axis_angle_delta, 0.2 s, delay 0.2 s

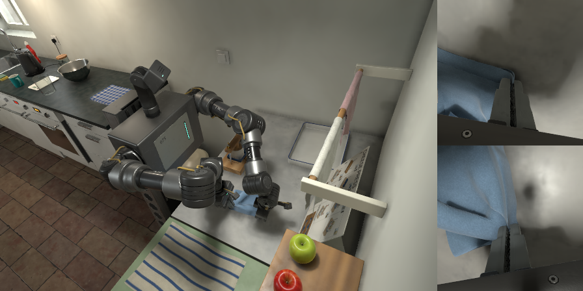R 380 -17 28, 18 19 -96, 14 -98 -16, 3. L 524 0 28, -23 14 -96, 10 -98 -16, 3. Base. Camera 829 -580 1026, -47 58 -66, 84 52 -14

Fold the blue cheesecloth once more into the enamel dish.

right position: 0.1 -0.7 -0.4; rotation: 0.80 0.16 0.58 0.3; gripper: 0.6
left position: 0.0 -0.6 -0.4; rotation: 0.62 -0.64 0.45 0.5; gripper: 0.0
